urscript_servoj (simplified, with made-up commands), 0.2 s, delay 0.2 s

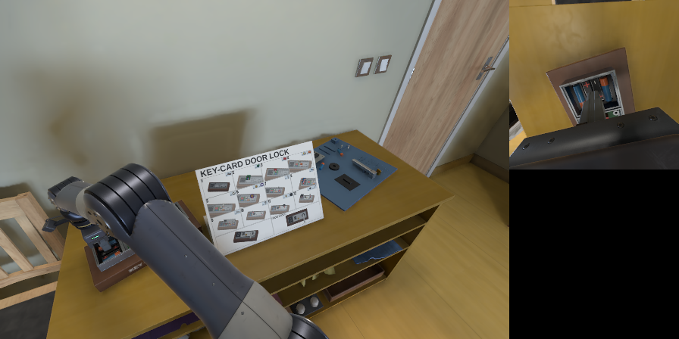R joints -25 61 50 0 70 -70, 612 254 85, -1 0 -100, 100 8 -1, 0. Torso joints 478. Base. Camera 13 107 734, 64 -43 -64, -55 -83 0
servoj([-0.4301, 1.0651, 0.8659, 0.0002, 1.2157, -1.2223])
rq_move(255)
set_torso([0.478])
set_base([0.000, 0.000, 0.0000])

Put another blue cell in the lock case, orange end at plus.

servoj([-0.4218, 1.1062, 0.7833, 0.0003, 1.2572, -1.2304])
